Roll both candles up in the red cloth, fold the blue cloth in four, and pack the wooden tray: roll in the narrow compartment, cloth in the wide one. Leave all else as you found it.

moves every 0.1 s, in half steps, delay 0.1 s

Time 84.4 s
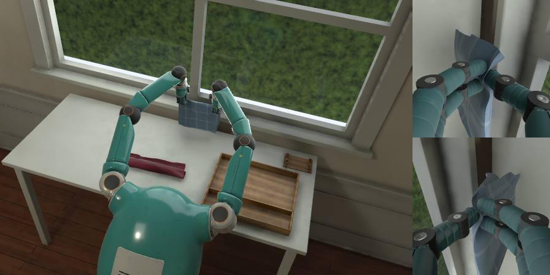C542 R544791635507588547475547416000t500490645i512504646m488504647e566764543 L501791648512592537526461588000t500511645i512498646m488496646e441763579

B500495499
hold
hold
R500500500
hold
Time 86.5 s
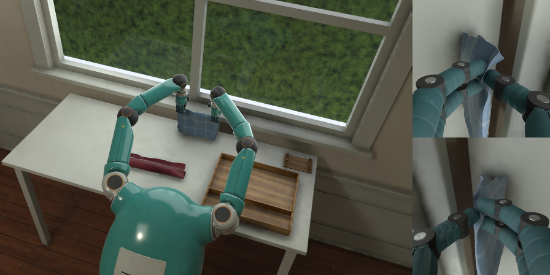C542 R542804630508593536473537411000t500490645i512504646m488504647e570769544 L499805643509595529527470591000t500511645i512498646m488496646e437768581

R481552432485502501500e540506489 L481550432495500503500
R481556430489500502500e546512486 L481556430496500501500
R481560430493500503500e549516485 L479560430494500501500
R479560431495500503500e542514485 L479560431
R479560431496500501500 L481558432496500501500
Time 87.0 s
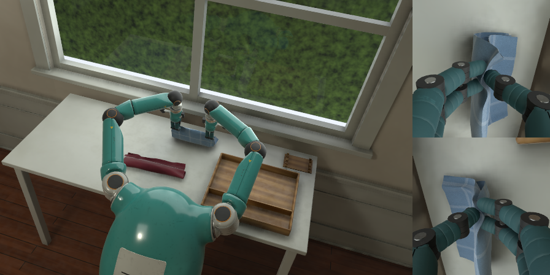C542 R536819612508597525472526408000t500490645i512504646m488504647e580772541 L493819625507597525528474593000t500511645i512498646m488496646e420772581

R481560432494500501500 L480558434496500501500
R483554439493500503500 L483554439493500503500
R484548445493500503500 L484548445493500503500
R486538454493500503500 L486540454493500503500e482504496
R488530462491500502500 L488530464492500500500
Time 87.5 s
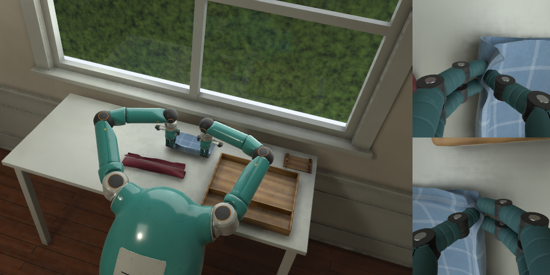C542 R531835593506598521472522407000t500490645i512504646m488504647e589778538 L488835606506598520528479594000t500511645i512498646m488496646e410776580

R494520474 L493518476494500501500
R495514485496500501500 L497514485496500501500
R497506493 L499506494
L499502498
hold
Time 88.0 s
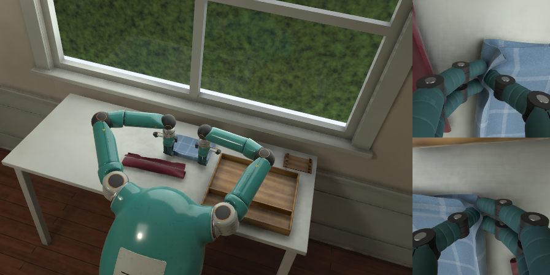C542 R529839588505598517471518406000t500490645i512504646m488504647e589779538 L486839601505598517528483594000t500511645i512498646m488496646e409776580

hold
Lt500488495i500508496
Rt500501498i500503499m500502499 Lt500498498i500497500m500497500
Rt500482501i500522501m500522501 Lt500517501i500477502m500478502
Rt500470501i500533501m500533501 Lt500529501i500464501m500466501
Rt500472501i500529501m500528500 Lt500528500i500469500m500469500
Ri500519500m500519499 Li500480499
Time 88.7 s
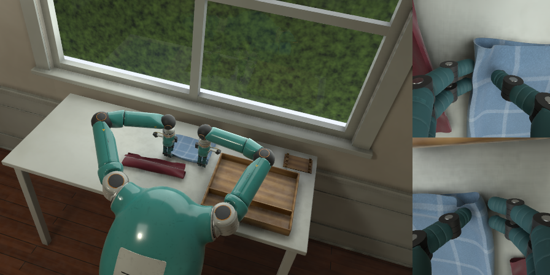C542 R529839588505598517471517406041t500469646i512527647m488528648e589779538 L486839601505598517528483594042t500531647i512472648m488472648e409776580

Ri500509499 Li500491499
hold
Rt500499500
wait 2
R500500498 L500500498
hold
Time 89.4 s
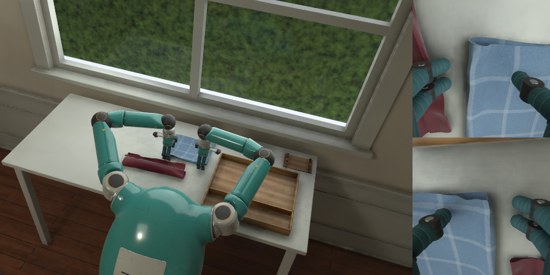C542 R529839588505598517471517406065t500458646i512541647m488540647e589779538 L486839601505598517528483594066t500542645i512459647m488459647e409776580

hold
R499498498 L499498498
R499492496 L497492493
R498484491 L498484491
R497472487 L496472489
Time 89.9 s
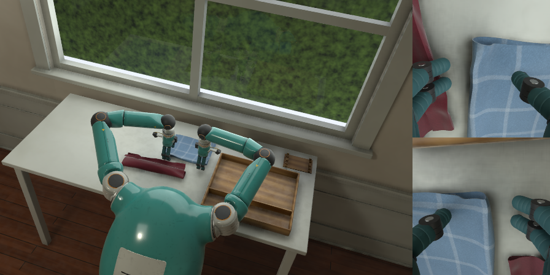C542 R529838587505598517471517406065t500458646i512541647m488540647e589779538 L486838600505598517528483594066t500542645i512459647m488459647e409776579

R493460486e498472491 L493458486
R487452487498498501500 L480452487498500501500
R481452485496498501500 L462452487496500501500
R469460485494498501500 L437460488494498501500
R457472482491498502500 L417472487491498502500
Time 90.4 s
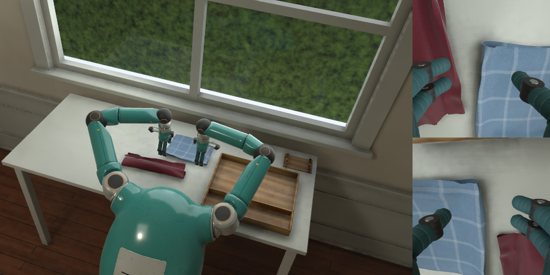C542 R526827583504599515472516405065t500458646i512541647m488540647e588773537 L480827597505599515528484595066t500542645i512459647m488459647e404772576

R449482480489496502500 L403484486491496504500
R448490478489496502500 L395490484489496504500e422506447
R446492477489496504500 L393492484489496504500e423508441
R446492477491496504500 L393492482489498504500e428512438
R450492478491496502500 L401494483489498504500
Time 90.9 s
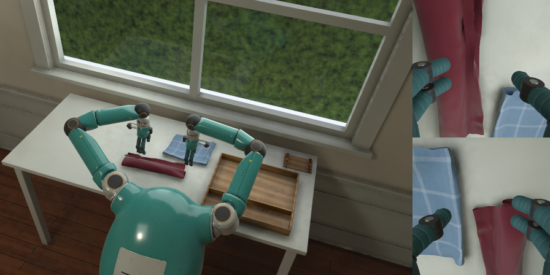C542 R510823577501600505476505403065t500458646i512541647m488540647e577770542 L450823592502600505525494597066t500542645i512459647m488459647e380775560

R457494480491498502500 L415494487491498502500
R468496487493498503500 L437494490493498503500
R479498491e485494503 L459496493495498503500
R491498496 L480498497
R498498500498500500500
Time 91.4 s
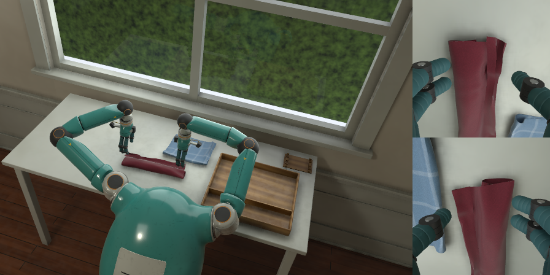C542 R503822573500600501477501403065t500458646i512541647m488540647e571770544 L435821590500600500523500597066t500542645i512459647m488459647e372777551

hold
hold
R500512492 L499512494
R498526483 L495526485
R499544479 L493544478
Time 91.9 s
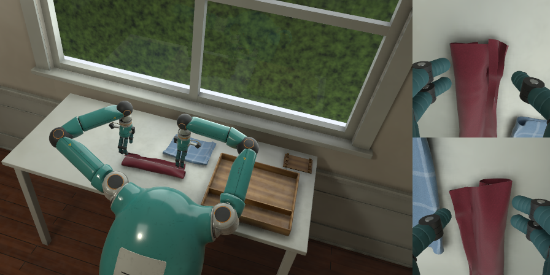C542 R502823572500600500477500403065t500458646i512541647m488540647e571770544 L434823589500600500524500597066t500542645i512459647m488459647e371778551

R497556477 L493556476500498500500
R498562481e511522505 L494562480
R499558487 L497558487
R499548494 L499548494
R499536498 L500536498
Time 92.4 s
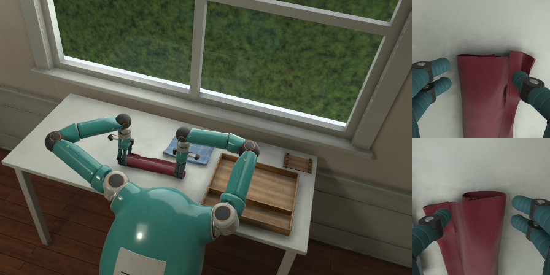C542 R502838567500600500477500403065t500458646i512541647m488540647e573775545 L433838584500600500523500597066t500542645i512459647m488459647e368780546

R500522500 L500522500
R500512500 L500510500
L500504500
R500502500
hold
